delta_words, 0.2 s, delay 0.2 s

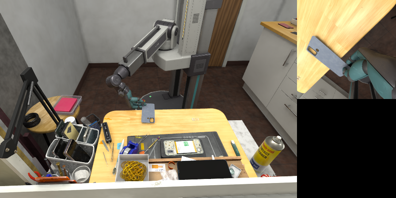R -23 674 747, 97 24 2, -23 97 -8, 0, tips 17 47 119, 21 62 123, 4 63 124, -13 63 119, -29 70 108. Camera 683, 0 64 76, 100 0 0

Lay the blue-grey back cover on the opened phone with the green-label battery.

R right 1 up 7 near 1 close 1t501506498i500497500m500496499r500500500l500500500
